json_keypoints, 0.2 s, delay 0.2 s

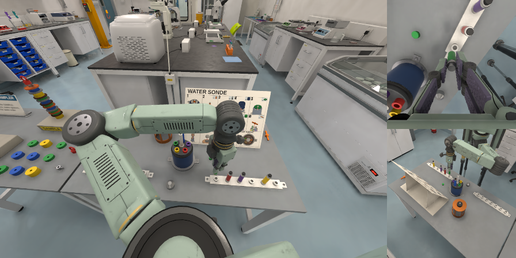R 461 -171 121, 1 0 -100, -99 -16 -1, 16. Base. Camera 235 -20 581, 68 -17 -71, -24 -97 0
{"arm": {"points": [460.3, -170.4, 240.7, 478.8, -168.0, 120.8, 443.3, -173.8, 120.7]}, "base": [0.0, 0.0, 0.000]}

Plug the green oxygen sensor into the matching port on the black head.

{"arm": {"points": [505.2, -128.7, 323.2, 515.2, -129.2, 203.1, 494.9, -127.4, 203.2]}, "base": [0.0, 0.2, 0.000]}
